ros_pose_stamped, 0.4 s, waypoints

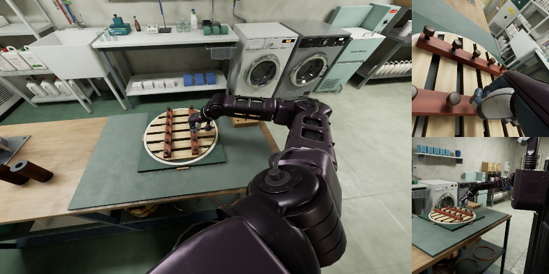R 464 -271 84, 0 0 -100, 90 44 0, 0, tips 29 54 85, 17 35 53, 4 34 54, -8 32 50, -19 32 46. Base. Head -38 52. Camera 109 -50 564, 49 -38 -78, -62 -78 0
pose: {position: {x: 0.4635, y: -0.2712, z: 0.0835}, orientation: {x: 0.530, y: 0.848, z: -0.001, w: 0.003}}
gripper: {position: 0.0000}
thumb: {thumb_x: 0.0289, thumb_y: 0.0545, thumb_z: 0.0853}
index: {index_x: 0.0173, index_y: 0.0355, index_z: 0.0531}
middle: {middle_x: 0.0044, middle_y: 0.0337, middle_z: 0.0540}
ring: {ring_x: -0.0080, ring_y: 0.0318, ring_z: 0.0497}
little: {little_x: -0.0186, little_y: 0.0317, little_z: 0.0462}
base: {forward: 0.0000, left: 0.0000, turn_left: 0.000}
head: {pan: -0.668, tilt: 0.900}

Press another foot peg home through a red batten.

pose: {position: {x: 0.4629, y: -0.2699, z: 0.0650}, orientation: {x: 0.527, y: 0.850, z: -0.001, w: -0.002}}
thumb: {thumb_x: 0.0290, thumb_y: 0.0548, thumb_z: 0.0853}
index: {index_x: 0.0174, index_y: 0.0354, index_z: 0.0531}
middle: {middle_x: 0.0044, middle_y: 0.0337, middle_z: 0.0539}
ring: {ring_x: -0.0081, ring_y: 0.0318, ring_z: 0.0496}
little: {little_x: -0.0191, little_y: 0.0312, little_z: 0.0469}
base: {forward: -0.0001, left: -0.0003, turn_left: 0.000}
